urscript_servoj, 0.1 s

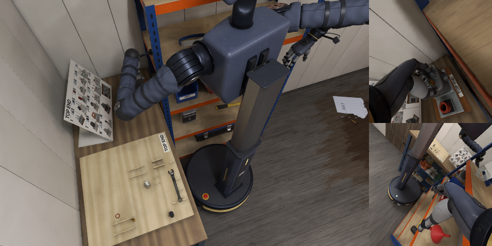R joints 72 143 -118 115 124 -70 -132, 17 -467 242, 0 0 -100, 13 99 0, 96, tips 15 -12 123, 21 106 124, 4 106 125, -13 107 122, -28 104 102. L joints 29 43 -41 101 35 -62 27, 560 224 187, 0 -1 -100, -97 23 -1, 29, tips 15 -25 125, 24 -69 126, 6 -69 125, -10 -40 66, -22 -39 60. Torso joints 931. Base. Camera -430 560 1135, 47 -30 -83, -59 -81 -4
servoj([1.2553, 2.4948, -2.0527, 2.0149, 2.1574, -1.2191, -2.3000]) # right
rq_move(0) # right
set_thumb([0.015, -0.012, 0.123]) # right
set_index([0.021, 0.106, 0.124]) # right
set_middle([0.004, 0.106, 0.125]) # right
set_ring([-0.013, 0.107, 0.122]) # right
set_little([-0.028, 0.104, 0.102]) # right
servoj([0.5082, 0.7480, -0.7080, 1.7711, 0.6050, -1.0882, 0.4785]) # left
rq_move(178) # left
set_thumb([0.015, -0.025, 0.125]) # left
set_index([0.024, -0.069, 0.126]) # left
set_middle([0.006, -0.069, 0.125]) # left
set_ring([-0.010, -0.040, 0.066]) # left
set_little([-0.022, -0.039, 0.060]) # left
set_torso([0.931])
set_base([0.000, 0.000, 0.0000])

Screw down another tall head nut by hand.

servoj([1.2551, 2.4955, -2.0530, 2.0159, 2.1572, -1.2186, -2.2999]) # right
servoj([0.5105, 0.7432, -0.7081, 1.7695, 0.5945, -1.1006, 0.4899]) # left
rq_move(177) # left
set_thumb([0.015, -0.024, 0.125]) # left
set_index([0.023, -0.069, 0.126]) # left
set_little([-0.021, -0.039, 0.059]) # left
set_base([0.000, 0.000, 0.0003])
